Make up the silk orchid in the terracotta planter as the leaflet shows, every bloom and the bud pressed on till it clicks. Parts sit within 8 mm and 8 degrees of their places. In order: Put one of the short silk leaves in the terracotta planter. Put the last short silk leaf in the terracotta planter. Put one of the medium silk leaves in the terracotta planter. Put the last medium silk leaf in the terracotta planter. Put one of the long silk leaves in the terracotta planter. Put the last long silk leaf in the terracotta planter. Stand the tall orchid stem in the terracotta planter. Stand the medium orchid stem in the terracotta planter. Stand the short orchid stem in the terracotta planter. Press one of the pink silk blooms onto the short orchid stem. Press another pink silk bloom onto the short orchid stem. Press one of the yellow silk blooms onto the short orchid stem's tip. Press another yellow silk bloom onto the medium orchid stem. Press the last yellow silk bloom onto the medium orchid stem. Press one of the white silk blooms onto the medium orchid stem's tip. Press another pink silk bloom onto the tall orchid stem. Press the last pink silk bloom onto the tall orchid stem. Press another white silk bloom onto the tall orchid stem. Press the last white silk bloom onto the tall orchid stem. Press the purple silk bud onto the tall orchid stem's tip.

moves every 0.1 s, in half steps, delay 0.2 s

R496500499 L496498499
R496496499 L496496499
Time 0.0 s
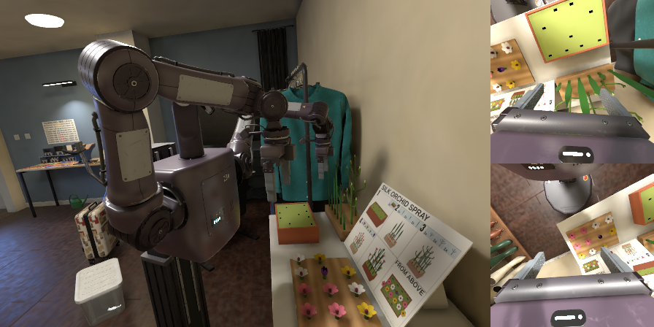C514 R515558396500600500543500590110e451485346 L578585506500600500544500590110e503502517

R496490499e503490503 L498488499e504492499
R498482499e504480501 L498480499e504482499
R498474499e504472501 L496472499e504474499
R496466499e504466501 L496466499e504466499
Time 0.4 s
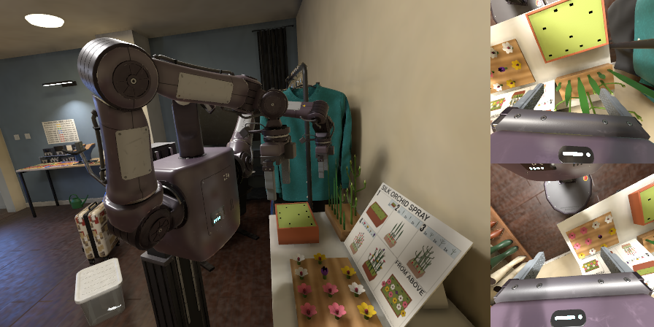C514 R515555396500600500543500590110e451482347 L578582506500600500544500590110e503500517

R496456499e501460502 L496456499e502460499
R496450499e498458506 L496450499e503456497
R497450497e498458506 L496448499e503458497
R497454497e500458506 L498452499e503458497
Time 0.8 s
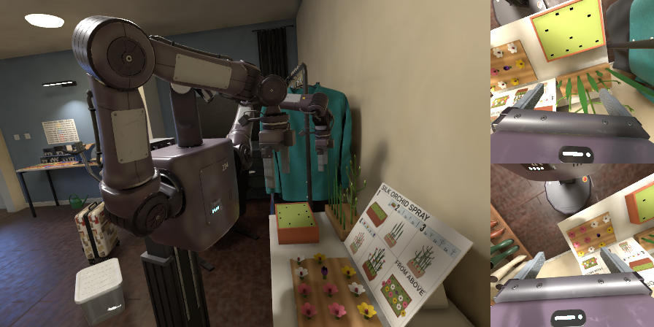C514 R515546397500600500543500590110e450474347 L578573506500600500544500590110e503491517

R498458499e503460503 L499456498e505460497
R498460499e503460503 L499458498e504460499
R496460499e501460502 L496458499e504460499
R496460499e504460501 L496460499e504460501
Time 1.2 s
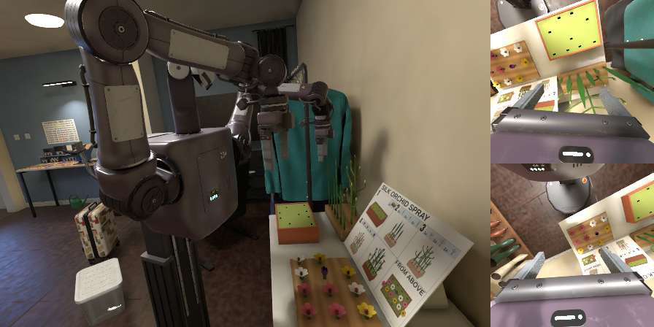C514 R516536396500600500543500590110e450465347 L578563506500600500543500590110e503482517

R496458499e504460501 L496460499e504460499
R496460499e504460501 L496460499e504460499
R496460499e501460502 L496458499e504460499
R496460499e503460503 L498458499e504462499
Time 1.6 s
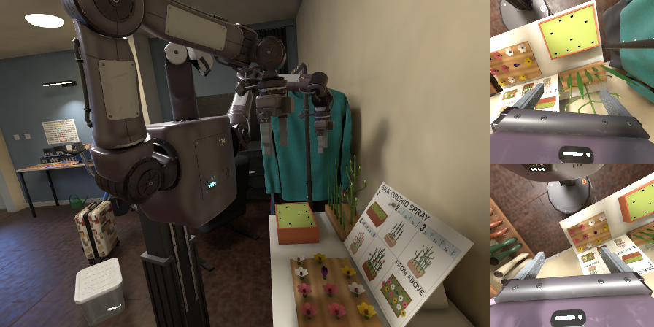C514 R515526396500600500543500590110e450456347 L578553506500600500544500590110e503473517

R496462499e504462501 L498460499e504462499
R496460499e503460503 L496458499e504462499
R496460499e503460503 L496458499e504460499
R496460499e503460503 L496458499e504460499
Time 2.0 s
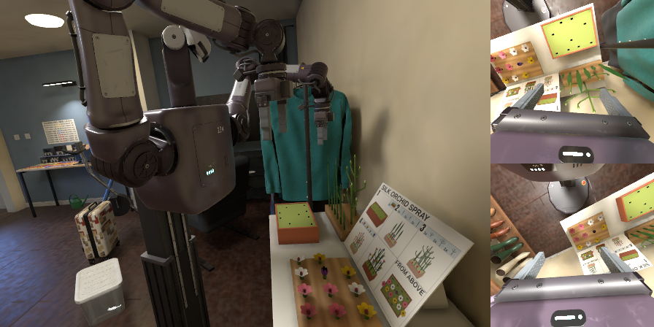C514 R515518396500600500543500590110e450447347 L578545506500600500544500590110e503464517

R496458499e503460503 L496458499e504460499
R497456497e503460503 L496456499e504460499
R496460499e503460503 L496458499e504460499
R496462499e504460501 L497460497e504460499
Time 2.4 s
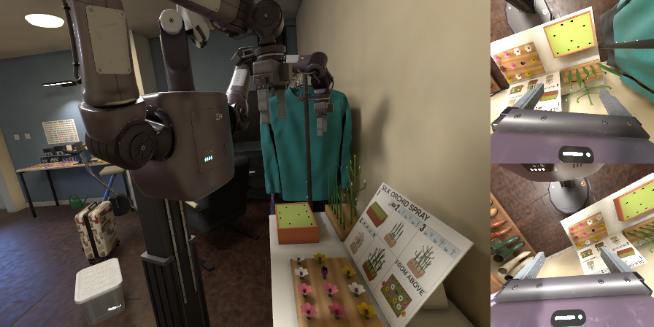C514 R515509396500600500543500590110e450438347 L578536506500600500544500590110e503455517

R496460499e504460501 L496460499e504460499
R496458499e503460503 L496458499e504460499
R496458499e503460503 L496456499e504460499
R496460499e503460503 L496458499e504460499
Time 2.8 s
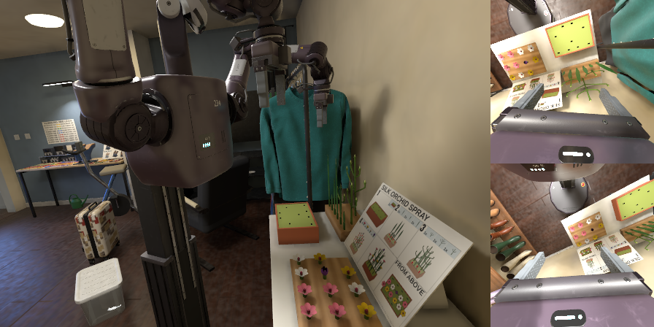C514 R515500396500600500543500590110e450429347 L578527506500600500544500590110e503446517

R496462499e504460501 L496460499e504462499
R497466497e506462500 L496466499e506464502
R497474497e509466496 L496474499e507470504
R496484499e508478500 L497484497e506480502
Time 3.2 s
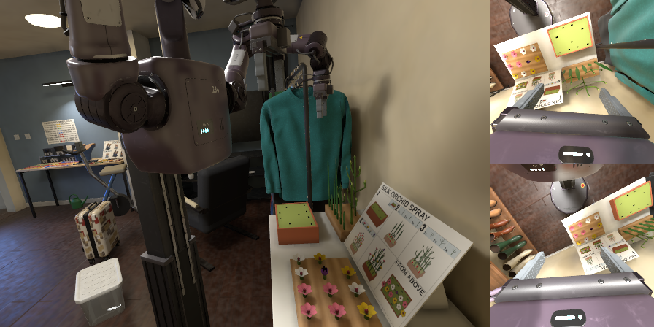C514 R515492396500600500543500590110e450420347 L578519506500600500544500590110e503437517

L499492498
hold
hold
R496496499
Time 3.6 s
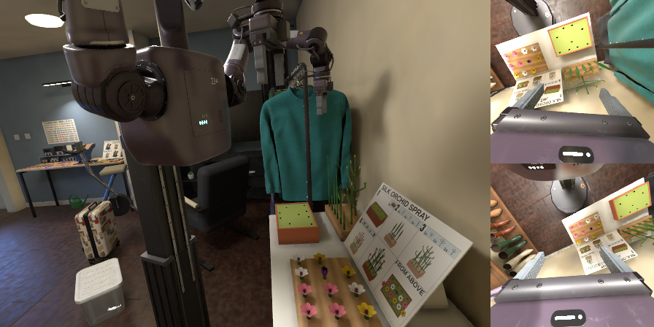C514 R515490396500600500543500590110e451417346 L578517506500600500544500590110e503434517

hold
R496498499500502500460 L494498500
R496498499500520500460 L482510497
R496498499500544500460 L468528498
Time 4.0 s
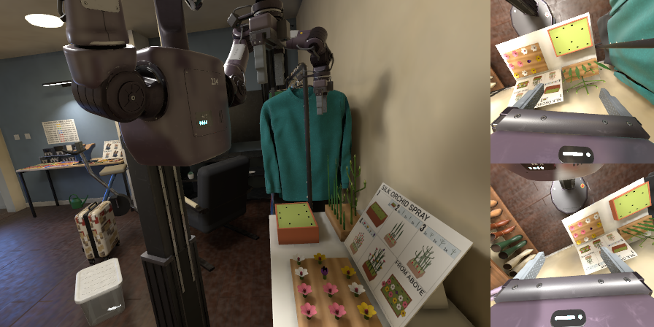C514 R515490396500600500544500590110e451417346 L578517506500600500544500590110e503434517

R496498499501570498500 L451546498
R496500499501592498460 L436560498
R496500499500600500460 L427568495
R496498499500604500463 L425572495
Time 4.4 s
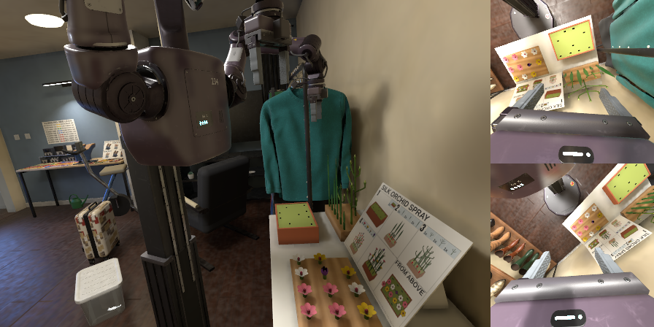C514 R515490396500600500588500548066e455419344 L566529505500600500544500590110e497439524

R496498499500604500500e518506496 L425572495e462516517
R497500497500604500500e508502500 L424572497
R497500497500604500500e501500504 L424572497
R496498499500604500500e503500503 L424572497
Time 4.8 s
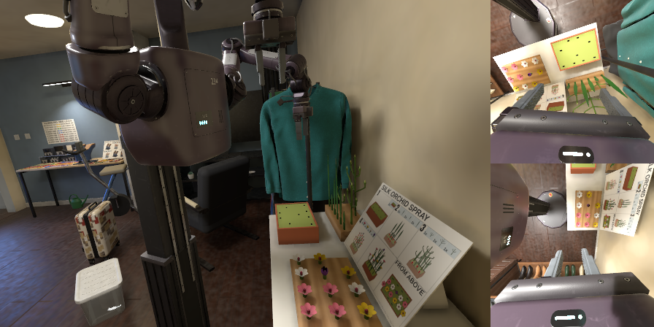C514 R516490396500600500596500470036e458421342 L550546505500600500544500590110e488443529

R496498501500602500500e501498502 L424572497
R496500499500602500500 L424572497
R496500499498604499500e504502501 L427572495
R497498497498602499500e497498505 L429570496
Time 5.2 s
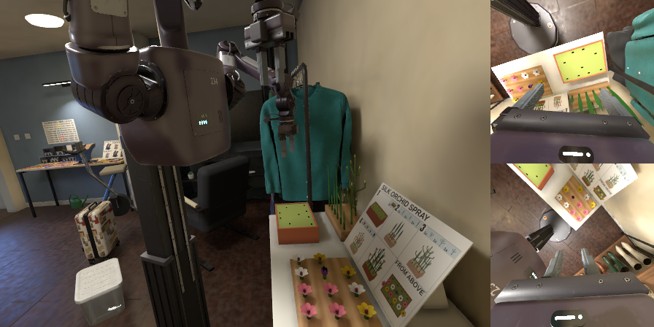C514 R515490396499600500555500416036e459421342 L536561504500600500544500590110e483445530

R496498499501586498500e497498505 L438558498e491528518
R496498499501566498500 L451544499e462564535
R494498498500556500500e504500501 L457538497e449578536
R496500499500560500500e498498506 L455540497e461562523
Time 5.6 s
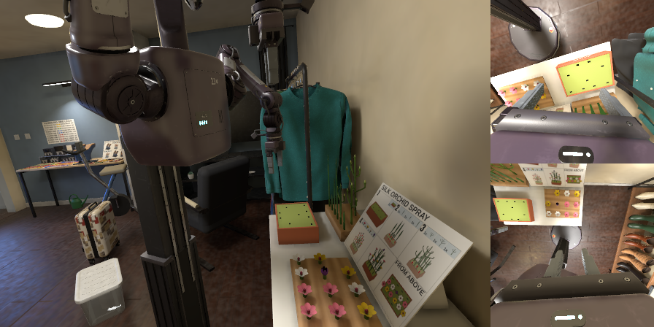C514 R515490396500600500486500401036e459421342 L522576504500600500544500590110e479453534

R496500499500576500500e501498504 L443554496e485532511
R497500497500594500500e503500503 L433568495e506516508
R499498498500602500500e501498504 L427572495e514516508
R499498498500604500500e503500503 L428570498
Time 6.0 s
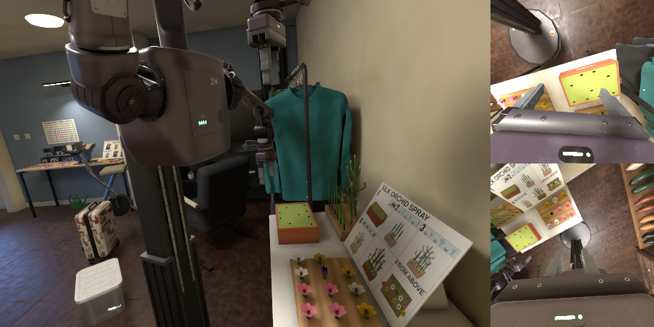C514 R515490396500600500438500422036e458421342 L511587503500600500544500590110e475462538

R496498499500604500500e501498502 L436560498
R496500501500604500500e501498502 L445550498e537520510
R494500500500604500500e501500502 L459534498e548512504
R496500499500604500500e499500504 L473520499e545506501
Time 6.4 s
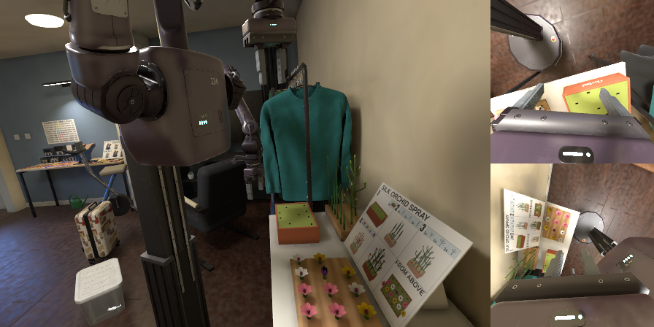C514 R515490396500600500400500490036e458421342 L498602503500600500544500590110e481467540

R499498498500604500500e501500502 L488508499e525504500
R497498497500604500500e501498502
R494500498500604500500e506502500
R494500498500598500500e501500502
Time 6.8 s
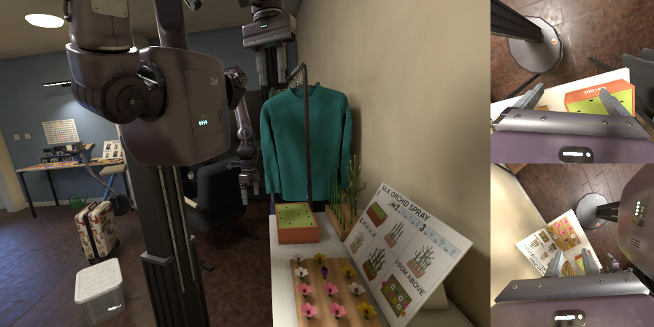C514 R516490396500600500431500572036e458421342 L495604503500600500544500590110e487468541

R496498499500578500500
R496498499500556500500
R498500499500530500500
hold
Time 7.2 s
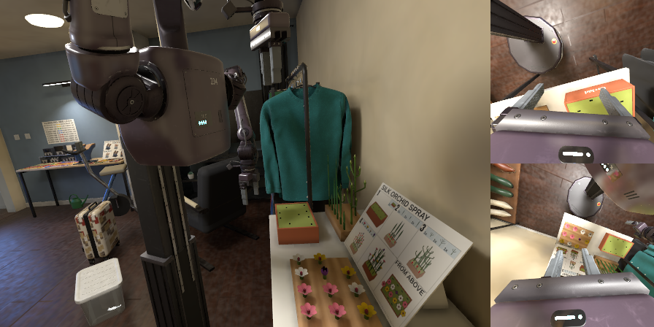C514 R515490397500600500475500597036e460421342 L494604503500600500544500590110e487468541

hold
R494498498
hold
hold
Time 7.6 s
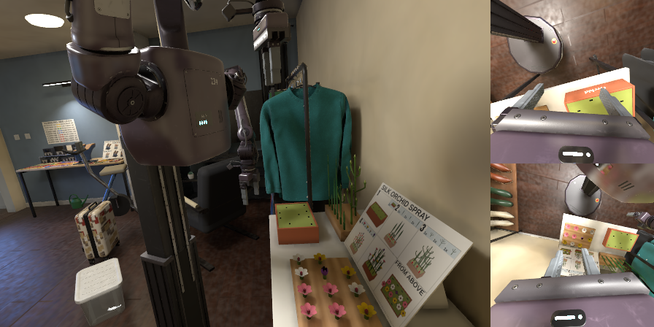C514 R516490396500600500479500598036e460421342 L495604503500600500544500590110e487468541

R494498498 L496498499
R492498498 L495498497
hold
hold
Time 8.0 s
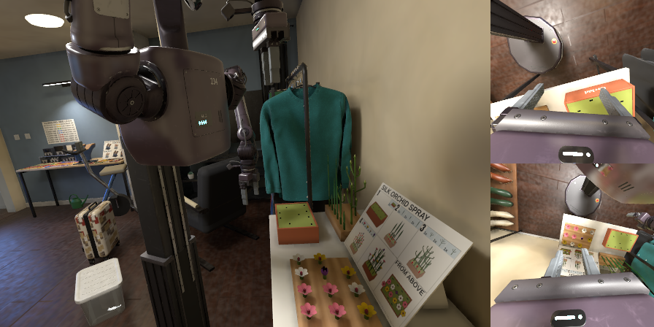C514 R515490396500600500478500598036e460421341 L494604503500600500544500590110e487468541

hold
B499502502
B498508507
B496515514
B494522520
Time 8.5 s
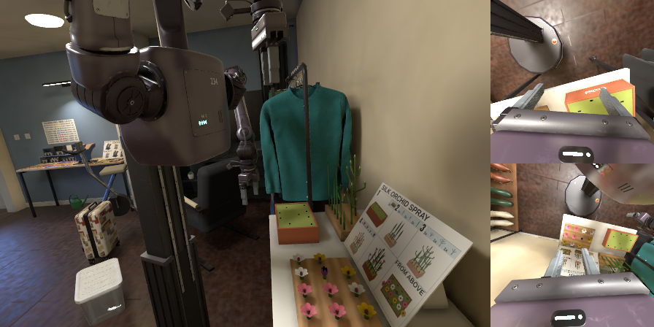C514 R515490397500600500478500598036e461421343 L494604503500600500543500590110e486468543

L498502508 B492529526
B490535531
B489540536
B487544540
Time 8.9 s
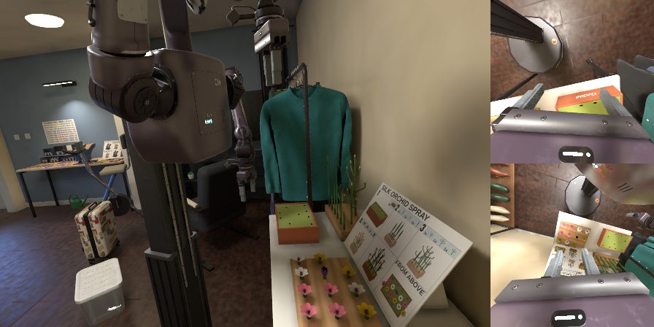C514 R519490413500600500471500596036e469421357 L490604517500600500537500593110e479468558

R496500499 B486547543
B485550546
B484552549
B484553549
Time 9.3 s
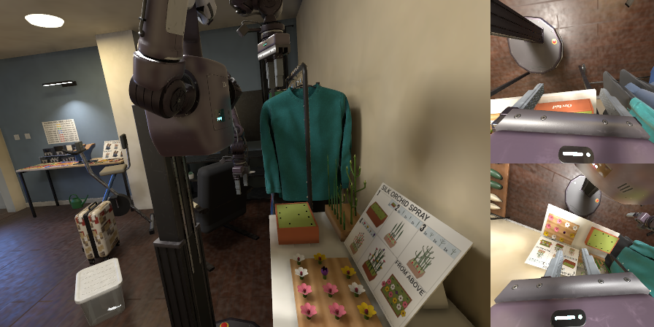C514 R523490448500600500458500591036e481421383 L480604547500600500523500597110e464468583

R495498497 B484554549
B484554549
B484552548
B485549545
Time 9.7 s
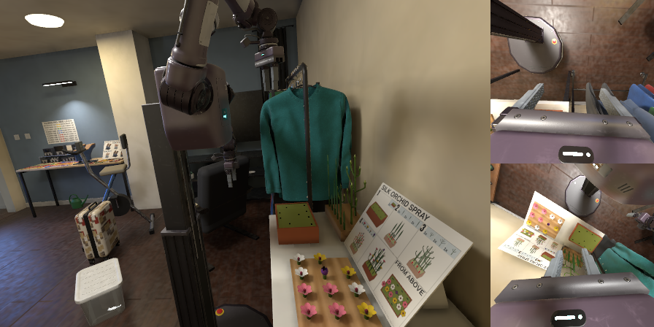C514 R522490480500600500446500584036e490421413 L466604573500600500510500600110e443468609

B487546542
B488542538
B489537534
B491531529
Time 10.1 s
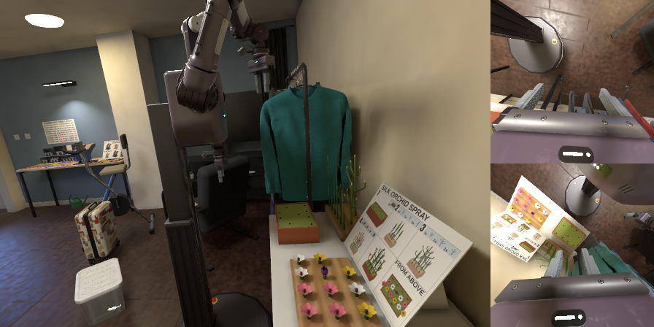C514 R516490513500600500435500576036e494422441 L448604597500600500496500600110e422468629

B493525523
B495518517
B497512511
hold
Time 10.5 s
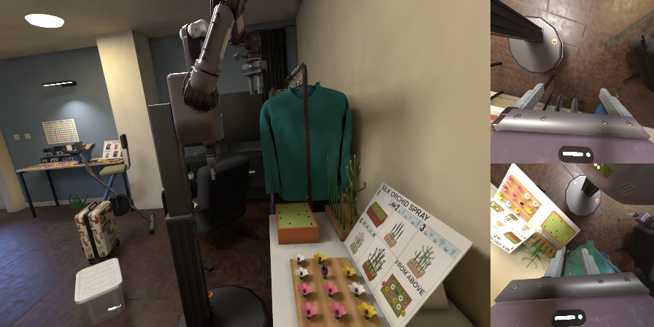C514 R511490533500600499428500570036e495422456 L435604611500600500487500599110e409468638

hold
hold
hold
hold
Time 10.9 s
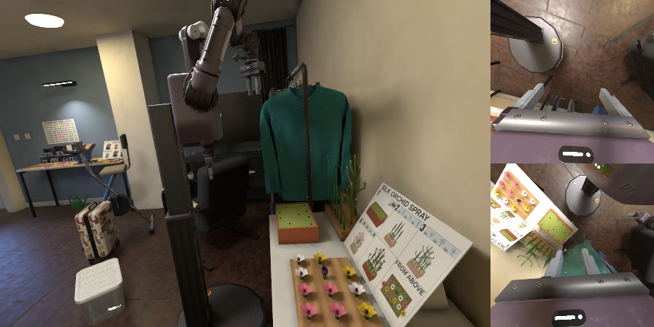C514 R510490534500600500428500569036e495422458 L434604611500600500486500599110e407468639

hold
L497500500 E494500
E474500
E444500
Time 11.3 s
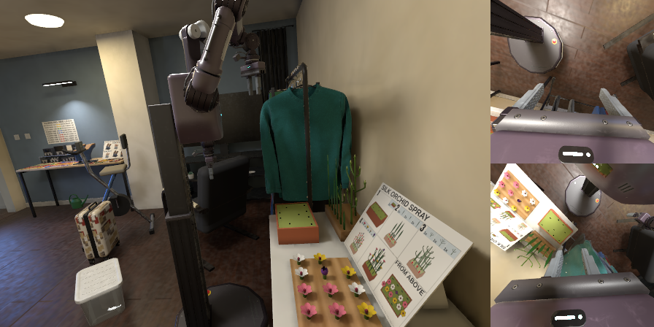C514 R510490535500600500428500569036e495421458 L434604612500600500486500599110e407468639

E411501
E383501
E365501
E358501
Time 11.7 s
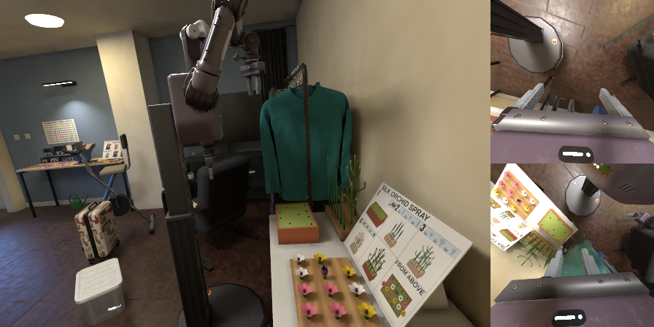C514 R510490534500600500428500569036e495422458 L434604611500600500486500599110e407468640

E365501
E383501
E413501
E448500
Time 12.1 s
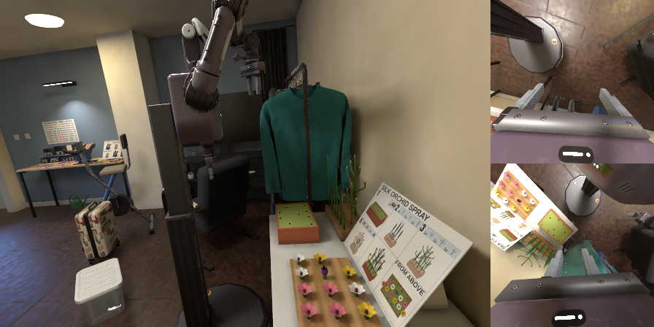C514 R510490535500600500428500569036e495421458 L434604612500600500486500599110e407468639

hold
hold
hold
hold
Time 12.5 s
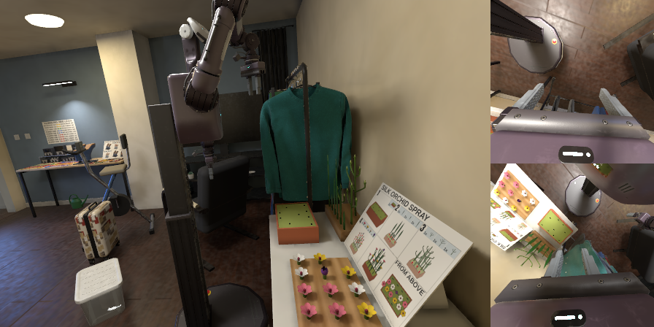C514 R510490534500600500428500569036e495421458 L434604611500600500486500599110e407468639

hold
hold
R509520487
R521542480
R532560472
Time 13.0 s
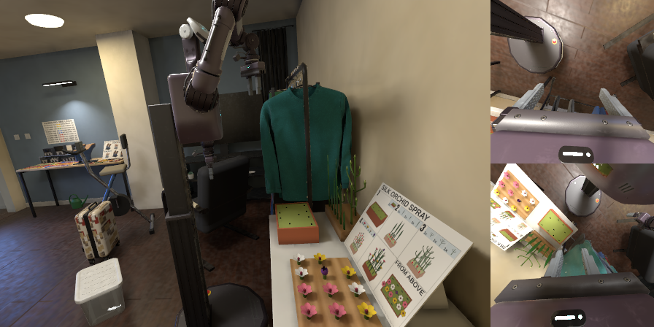C514 R511492534500600500428500569036e496422457 L434604612500600500486500599110e407468639

R539572470
R543582467502502499500e540532479
R542588465501502498500e535532478
R542588463501502498500e536536480
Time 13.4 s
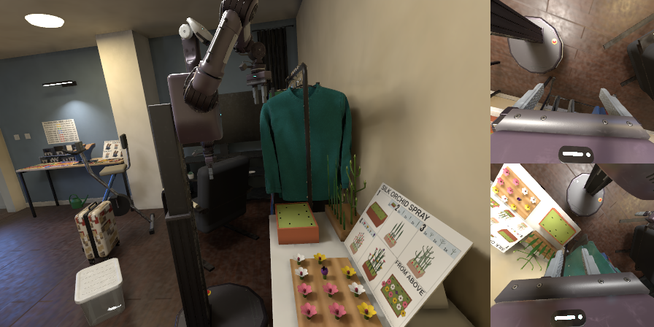C514 R519505529499600500428500569036e505429453 L434604611500600500486500599110e407468639

R544588465503504497500e536538480
R544588465503504497500e534538480
R544588465503504495500e533540483
R546590464505504495500e531542483
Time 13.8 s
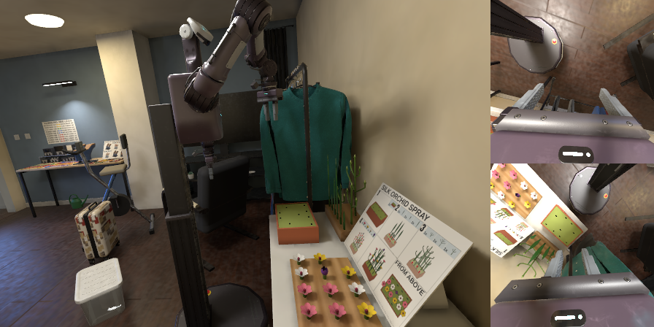C514 R530528521501600502430499571036e513437448 L434604611500600500486500599110e407468639

R544590465505506495500
R544588465506508492500
R544588465506508492500
R544588465508510492500e527566472
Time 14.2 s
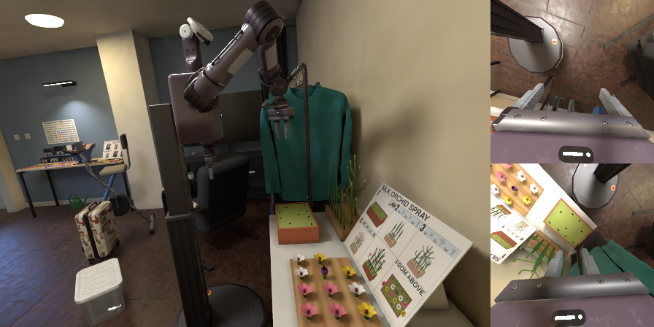C514 R539546514504600504433500574036e520447444 L434604611500600500486500599110e407468639

R546588464509512489500e524572466
R546590464509514487500e520584461
R544590465510516485500e514598453
R544588465512520482500e502600448
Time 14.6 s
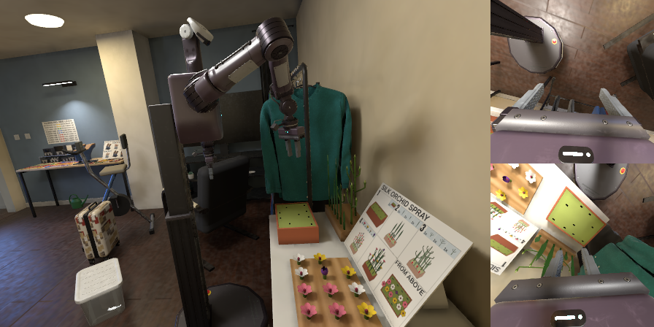C514 R550566507511599509439500579036e525463437 L434604611500600500486500599110e407468639

R544584465513524480500e494588456
R537576469512526476500e488570464
R532564472511526474500e487564468
R528554475511526474500e483560469
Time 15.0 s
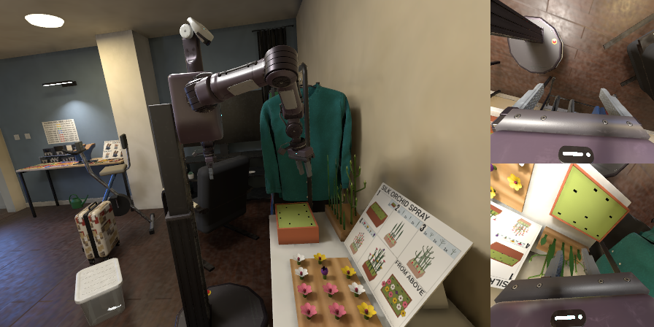C514 R560586500526595514452500588036e525482427 L434604611500600500486500599110e407468639

R527546478511528474500
R527544478510528475500
R529544477506528476500e494550500
R533546476504530478500e495556504
